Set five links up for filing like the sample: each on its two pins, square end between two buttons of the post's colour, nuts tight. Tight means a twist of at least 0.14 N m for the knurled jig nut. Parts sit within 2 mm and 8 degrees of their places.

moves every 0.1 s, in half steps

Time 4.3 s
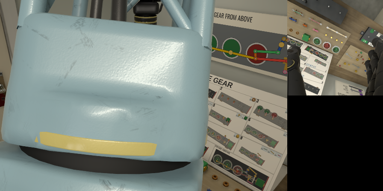C527 R504581420500600499408500539152t500408676i530590678m500590678r470590678e507450323

hold
Ri500503499r500503499
Ri500513494r500513494
Ri500520490r500520490
Ri500528483r500528483
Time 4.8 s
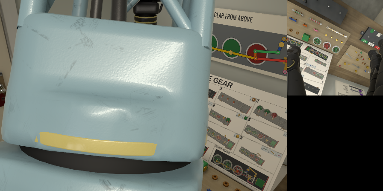C527 R504581420500600499408500539152t500408676i530606671m500590678r470606671e507450323

Ri500521485r500521485
Ri500511491r500511491
Ri500505496r500505496
hold
Ri500507494r500507494
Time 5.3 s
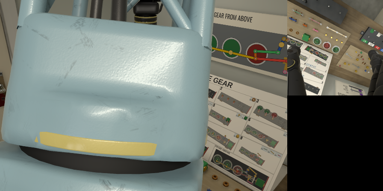C527 R504581420500600499408500539152t500407676i530620661m500590678r470620661e507450323

R505492491t500504500m500497500
R514480480t500507500m500493500
R529470454t500510500m500490500
R544468428t500510499m500490499
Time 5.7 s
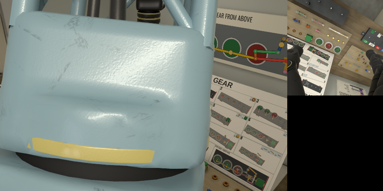C527 R507577416500600499408500539145t500414676i530625657m500583679r470625657e507448317

R558476409t500509499m500490499
R565488399t500508500m500490500
R568498394t500507500m500490500
R569500392t500506500m500489500
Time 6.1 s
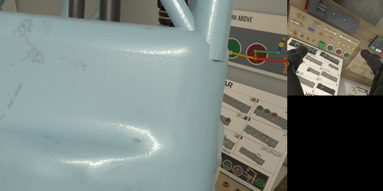C527 R520574395500600500408500539122t500425676i530625657m500570678r470625657e507441300

R569500392t500507500m500489500
R568500394t500507500m500489500
R568500394t500508499m500489500
R568498394t500508499m500488500
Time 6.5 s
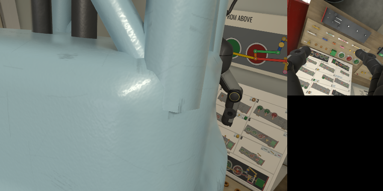C527 R535574372499600500408499539100t500432676i530625657m500556678r470625657e505437284

R568498394t500509499m500488497
R568500394t500509500m500488492
R568500394t500509500m500489487
R571500393t500510500m500490485
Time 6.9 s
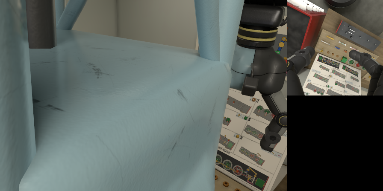C527 R549574349499600501408499539074t500442676i530625657m500540670r470625657e500435272

R571500393t500510500m500491490
R569500392t500510495m500491495
R569500392t500511490m500490499
R571500393t500511485m500489500
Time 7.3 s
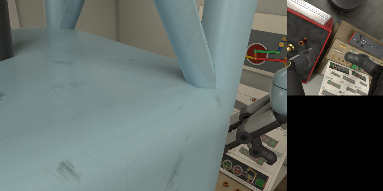C527 R564574326499600501408498539050t500455671i530625657m500528660r470625657e497435264

R571500393t500510486m500495500
R569500392t500510491m500495500
R569500392t500508496m500496500
R571500393t500506500
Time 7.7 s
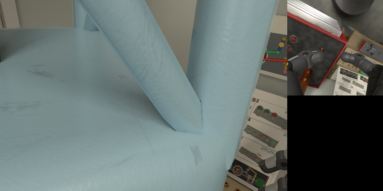C527 R578574303499600501408498539029t500468657i530625657m500521660r470625657e498435262

R571500393t500505501
R571500393t500506501
R567500400t500505500
R561504411t500505500
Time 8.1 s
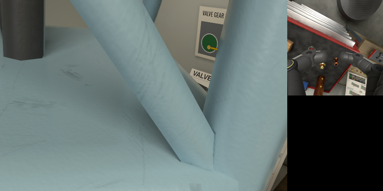C527 R592575281499600501408498539022t500474658i530625657m500519660r470625657e504435264

R546508432t500501500
R530516457t500501499i500499501m500497498r500499501
R517518480498500496500t500501500i500500499m500501500r500500499
R508514493t500501500i500499500m500499500r500499500
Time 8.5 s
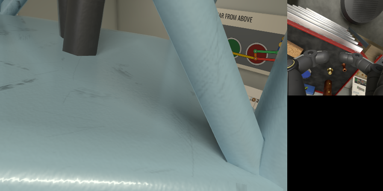C527 R599577271499600501408499539018t500476658i530624658m500518659r470624658e510435266

R501508498t500503499i500499501m500497499r500499501
R500502500t500505498i500497503m500493497r500497503
Rt500502500i500505496m500502501r500505496
hold
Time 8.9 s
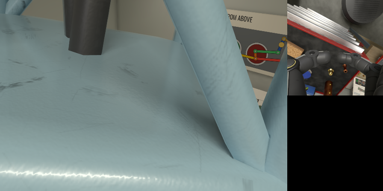C527 R600578271500600500408500539012t500479657i530620661m500514658r470620661e511436267

hold
B500500502
B500500508
B500500516
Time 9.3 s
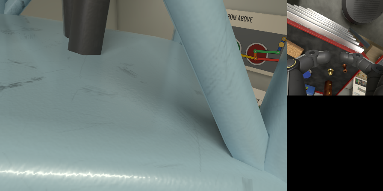C527 R600578272500600500408500538017t500479658i530625657m500519660r470625657e510436267

B500500524
B500500531
R499500502 B500500539
B500500546
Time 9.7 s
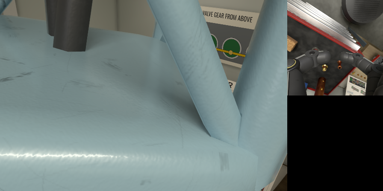C527 R597578282500600500405500530017t500479658i530625657m500519660r470625657e509436269

B500500552
B500500557
B500500563
B500500568
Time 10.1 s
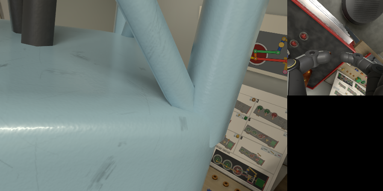C527 R590578299500600500401500513017t500479658i530625657m500519660r470625657e505436272

R499500502 B500500572
B500500574
B500500577
B500500579
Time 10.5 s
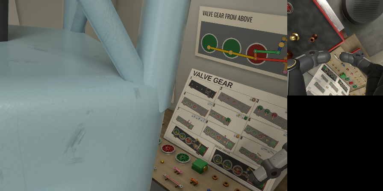C527 R577578320500600500400500491017t500479658i530625657m500519660r470625657e500436275

B500500580
B500500579
B500500579
B500500577
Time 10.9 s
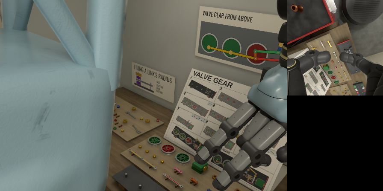C527 R557578339500600500405500468017t500479658i530625657m500519660r470625657e494436276

B500500575
B500500572
B500500568
B500500563
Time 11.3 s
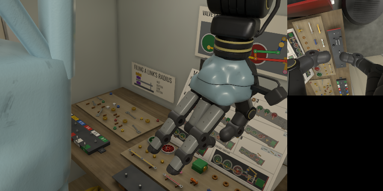C527 R539578350500600500413500451017t500479658i530625657m500519660r470625657e488436277

B500500558
B500500552
B500500545
B500500539
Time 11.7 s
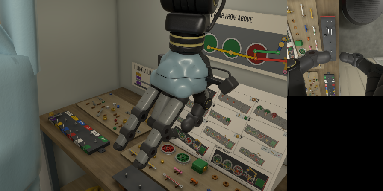C527 R521578357500600500423500437017t500479658i530625657m500519660r470625657e483436276

R503500499 B500500532
B500500524
B500500516
B500500508
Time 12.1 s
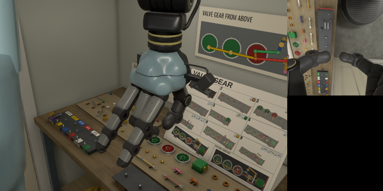C527 R512578360500600500429500430017t500479658i530625657m500519660r470625657e481436276

B503500502
B509500500
B519500500
R499500502 B528500500
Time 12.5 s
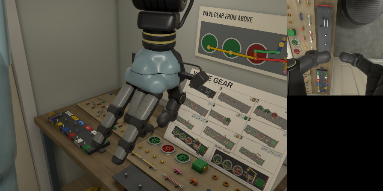C527 R509578361500600500429500430017t500479658i530625657m500519660r470625657e479436278

B537500499
B545500499
B552500500
B558500500
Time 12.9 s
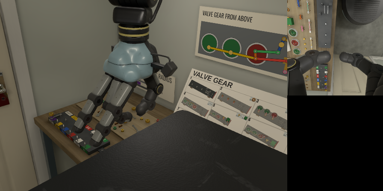C527 R496578375500600500429500430017t500479658i530625657m500519660r470625657e466436291

B563500500
B567500500
B570500500
B571500500
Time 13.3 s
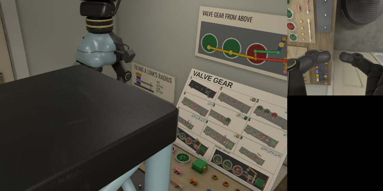C527 R476578395500600500429500430017t500479658i530625657m500519660r470625657e446436311

B570500500
R500500500 B568500500
B566500500
B562500500
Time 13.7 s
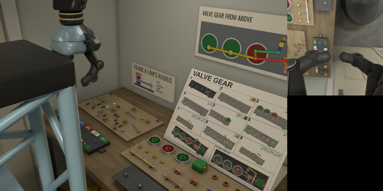C527 R455578416500600500429500430017t500479658i530625657m500519660r470625657e425436332

B556500500
B549500500
B541500500
B533500500
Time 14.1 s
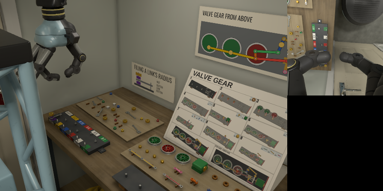C527 R441578430500600500429500430017t500479658i530625657m500519660r470625657e410436348

B524500500
B515500500
B506500499
B501500495
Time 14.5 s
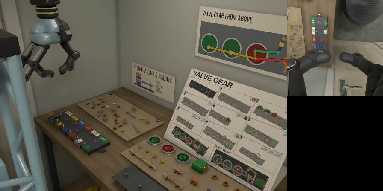C527 R434578437500600500429500430017t500479658i530625657m500519660r470625657e405436353

B500500487
B500500478
B500500469
R503500499 B499500461
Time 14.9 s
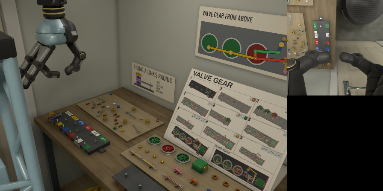C527 R439578436500600500426500433017t500479658i530625657m500519660r470625657e406436353

B500500454
B500500447
B500500441
B500500435
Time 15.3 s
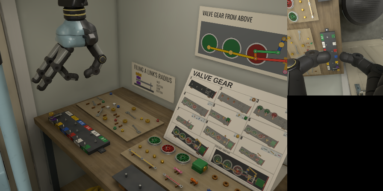C527 R458578430500600500416500446017t500479658i530625657m500519660r470625657e410436354

B500500430
R500500500 B500500426
B500500424
B500500422
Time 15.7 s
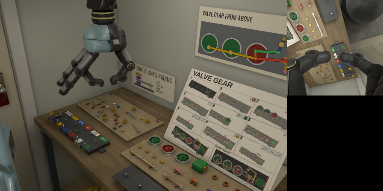C527 R479578417500600500406500466017t500479658i530625657m500519660r470625657e416436354

B500500421
B500500421
B500500423
B500500425
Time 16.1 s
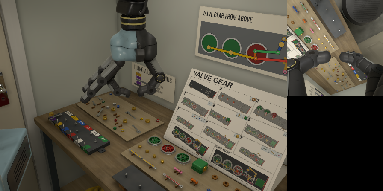C527 R498578399500600500401500488017t500479658i530625657m500519660r470625657e423436352

B500500428
B500500432
B500500437
B500500443
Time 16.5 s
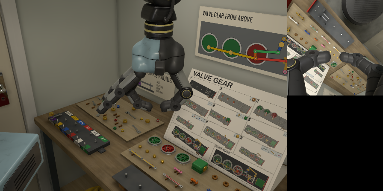C527 R511578380500600500400500509017t500479658i530625657m500519660r470625657e428436349

B500500449
B500500457
B500500464
B500500473
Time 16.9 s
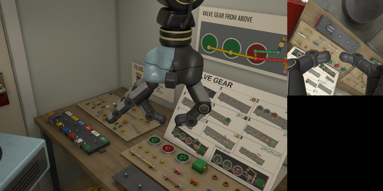C527 R517578368500600500402500521017t500479658i530625657m500519660r470625657e431436347

R499500502 B500500481
B500500490
R499500502
hold
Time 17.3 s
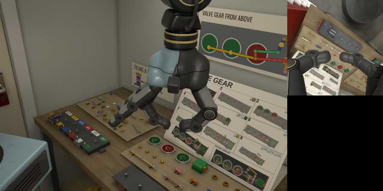C527 R519578363500600500403500526017t500479658i530625657m500519660r470625657e431436346

hold
hold
R490500510
R476500525
R453500549
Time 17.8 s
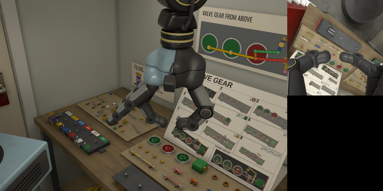C527 R517579365500600500403500526017t500479658i530625657m500519660r470625657e430435346

R434500570
R419498585
R412498592
R411500594
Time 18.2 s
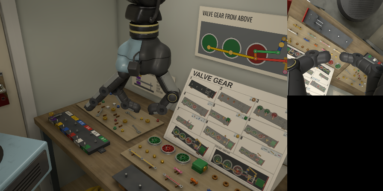C527 R500578382501600499403501526017t500479658i530625657m500519660r470625657e422435341

R413502595
R413500595
R410500596
R410500596
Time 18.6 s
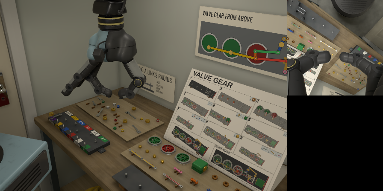C527 R482578402501600499403501526017t500479658i530625657m500519660r470625657e418435340

R410500596
R410500596
R410502596
R410510596
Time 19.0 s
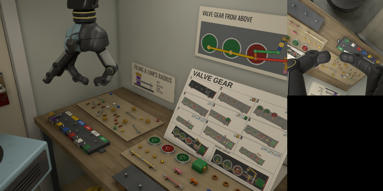C527 R462579422502600499403502526017t500479658i530625657m500519660r470625657e419435346

R413522595502500504500
R420542586
R432560574
R452568551
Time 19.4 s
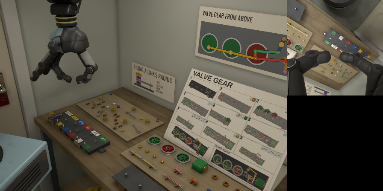C527 R445587440501600499403501526017t500479658i530625657m500519660r470625657e423436361

R472562532
R489544515
R498528503
hold
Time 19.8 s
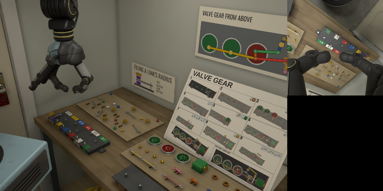C527 R442597444500600499403501526017t500479658i530625657m500519660r470625657e426439372

R501504498
hold
hold
hold
R502500501
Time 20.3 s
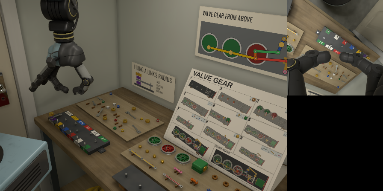C527 R442597444500600500403500526017t500479658i530625657m500519660r470625657e426439372

R505502503501500498500
R511504504502500497500
R518506506505502496500
R523508509505502496500
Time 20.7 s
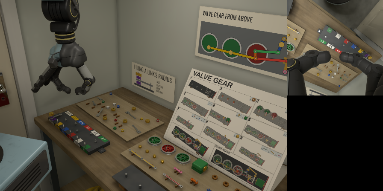C527 R444598445502600501404502526017t500479658i530625657m500519660r470625657e427439373

R529510510504502493500
R534512513505502491500
R538512515508502491500
R544512516509502489500
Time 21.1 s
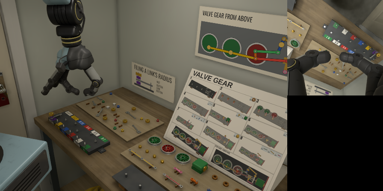C527 R451601448507600505404506528017t500479658i530625657m500519660r470625657e428440376

R547514518510502487500
R548514521512500486500e494506522
R551514520512500486500e491506523
R552514521512500486500e494508527
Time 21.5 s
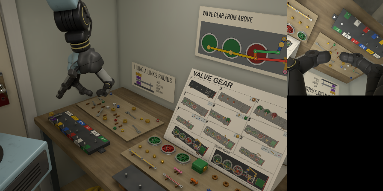C527 R462604452516598513405512529017t500479658i530625657m500519660r470625657e428442381

R555514525515498486500e494510527
R555512525517498487500e493510528
R553510524516496488500
R552508526516494488500
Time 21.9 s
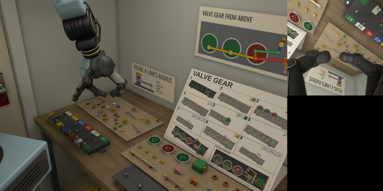C527 R474606457524594523406517530017t500479658i530625657m500519660r470625657e428444387

R548508525516494488500
R541504526518492489500
R537502524517490491500e479514536
R534502522516488496500e478516538
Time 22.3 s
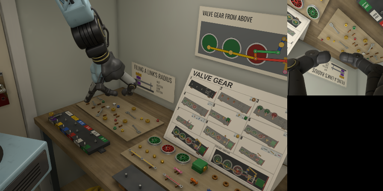C527 R483608463529589536406520526017t500479658i530625657m500519660r470625657e425447394

R525502521515488497500e472518540
R515500518514486499500e469520538
R507498516512484500500e468520539
R501500514511480502500e464522542
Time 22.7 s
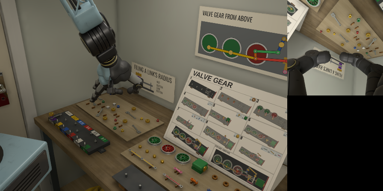C527 R486608467524585547403518518017t500479658i530625657m500519660r470625657e420450401

R492500514506476501500e462524542
R482500515502472501500e458526540
R477498516500470500500e454526540
R472502516497468498500e452530539
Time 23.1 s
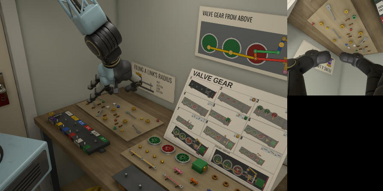C527 R483608471513584553401517499017t500479658i530625657m500519660r470625657e411455410

R467502518495466497500e450530538
R465500517491464495500e448530534
R463500516490462494500e445530531
R461500515491462492500e444532528
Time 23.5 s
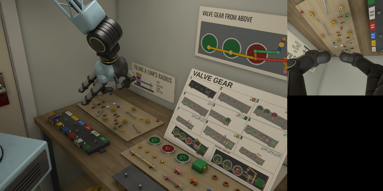C527 R475608474502587550406519472017t500479658i530625657m500519660r470625657e400462417

R460500514491462492500e441534526
R461498512489462491500e441534521
R463496508486462492500e441534519
R463494504486464492500e441532514
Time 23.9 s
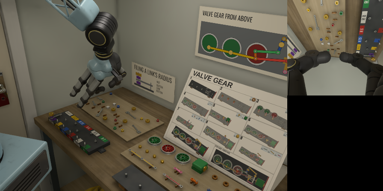C527 R467607477495591542419521445017t500479658i530625657m500519660r470625657e387469422

R464494502486466492500e440532512
R465492501486468492500e442532508
R467490497486468492500e443530506
R469490494486470492500e444530505
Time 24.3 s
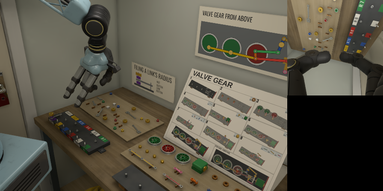C527 R460606477492594532435519427017t500479658i530625657m500519660r470625657e374475423

R471488495486472492500e446530501
R471486495486474492500e450530499
R474484492485476494500e453528498
R477484491485478494500e456526495
